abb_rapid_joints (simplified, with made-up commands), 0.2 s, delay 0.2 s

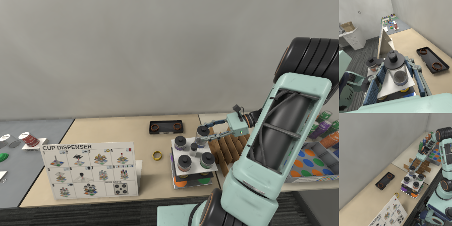R joints 36 39 -8 110 48 89 20, 385 -62 263, 6 90 -43, 100 -6 1, 58. Torso joints 413. Base. Camera 2 130 773, 72 -4 -69, -6 -100 0
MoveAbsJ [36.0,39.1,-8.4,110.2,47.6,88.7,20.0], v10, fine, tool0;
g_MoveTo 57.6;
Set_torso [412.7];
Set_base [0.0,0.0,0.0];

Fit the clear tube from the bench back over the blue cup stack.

MoveAbsJ [36.3,43.1,-8.1,109.6,48.1,86.5,17.5], v150, fine, tool0;
g_MoveTo 52.7;
